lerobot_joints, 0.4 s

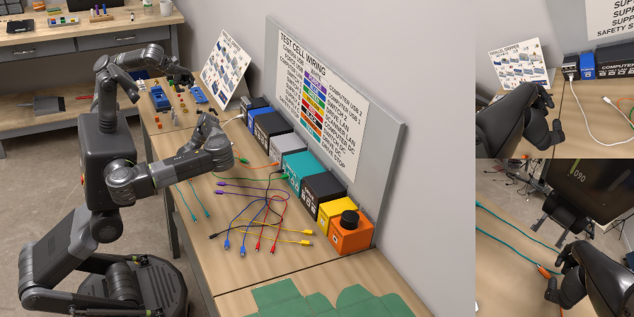R joints 106 3 -102 88 -47 91 80, 333 37 27, 1 -10 -99, -100 -5 0, 11, tips 17 28 106, 18 66 108, 6 43 75, -10 40 66, -22 39 60. L joints 145 77 -99 127 86 -93 81, 417 323 242, 13 -22 -97, -87 -50 0, 12, tips 17 -28 107, 17 -66 108, 6 -43 74, -10 -40 66, -21 -39 59. Torso joints 187. Base. Camera -3 -1412 1183, 29 75 -59, 93 -36 0
{"right_j1.pos": 105.9, "right_j2.pos": 2.6, "right_j3.pos": -101.5, "right_j4.pos": 87.6, "right_j5.pos": -47.1, "right_j6.pos": 91.4, "right_j7.pos": 79.5, "right_grip.pos": 12, "right_thumb_x.pos": 17.4, "right_thumb_y.pos": 28.2, "right_thumb_z.pos": 106.3, "right_index_x.pos": 17.7, "right_index_y.pos": 65.7, "right_index_z.pos": 107.9, "right_middle_x.pos": 6.4, "right_middle_y.pos": 43.4, "right_middle_z.pos": 74.6, "right_ring_x.pos": -9.9, "right_ring_y.pos": 40.1, "right_ring_z.pos": 66.2, "right_little_x.pos": -21.6, "right_little_y.pos": 38.9, "right_little_z.pos": 59.8, "left_j1.pos": 145.3, "left_j2.pos": 77.4, "left_j3.pos": -98.8, "left_j4.pos": 126.5, "left_j5.pos": 85.5, "left_j6.pos": -93.1, "left_j7.pos": 81.2, "left_grip.pos": 12, "left_thumb_x.pos": 17.2, "left_thumb_y.pos": -27.9, "left_thumb_z.pos": 106.5, "left_index_x.pos": 17.4, "left_index_y.pos": -66.0, "left_index_z.pos": 107.6, "left_middle_x.pos": 6.1, "left_middle_y.pos": -43.3, "left_middle_z.pos": 74.2, "left_ring_x.pos": -9.9, "left_ring_y.pos": -40.1, "left_ring_z.pos": 65.6, "left_little_x.pos": -21.2, "left_little_y.pos": -38.9, "left_little_z.pos": 59.4, "t1.pos": 187.3, "forward.pos": 0.0, "left.pos": 0.0, "turn_left.pos": 0.0}

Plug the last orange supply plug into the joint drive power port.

{"right_j1.pos": 103.5, "right_j2.pos": 3.4, "right_j3.pos": -103.8, "right_j4.pos": 89.1, "right_j5.pos": -50.5, "right_j6.pos": 91.5, "right_j7.pos": 75.2, "right_grip.pos": 12, "right_thumb_x.pos": 17.4, "right_thumb_y.pos": 28.0, "right_thumb_z.pos": 106.3, "right_index_x.pos": 17.7, "right_index_y.pos": 65.5, "right_index_z.pos": 107.2, "right_middle_x.pos": 6.3, "right_middle_y.pos": 43.4, "right_middle_z.pos": 74.8, "right_ring_x.pos": -10.0, "right_ring_y.pos": 40.3, "right_ring_z.pos": 66.7, "right_little_x.pos": -21.3, "right_little_y.pos": 38.7, "right_little_z.pos": 60.1, "left_j1.pos": 145.3, "left_j2.pos": 77.4, "left_j3.pos": -98.8, "left_j4.pos": 126.5, "left_j5.pos": 85.5, "left_j6.pos": -93.1, "left_j7.pos": 81.2, "left_grip.pos": 12, "left_thumb_x.pos": 17.1, "left_thumb_y.pos": -27.6, "left_thumb_z.pos": 106.5, "left_index_x.pos": 17.2, "left_index_y.pos": -65.7, "left_index_z.pos": 107.6, "left_middle_x.pos": 6.5, "left_middle_y.pos": -43.7, "left_middle_z.pos": 74.6, "left_ring_x.pos": -10.0, "left_ring_y.pos": -39.9, "left_ring_z.pos": 65.5, "left_little_x.pos": -20.7, "left_little_y.pos": -39.0, "left_little_z.pos": 59.5, "t1.pos": 187.3, "forward.pos": 0.1, "left.pos": 0.0, "turn_left.pos": 0.0}
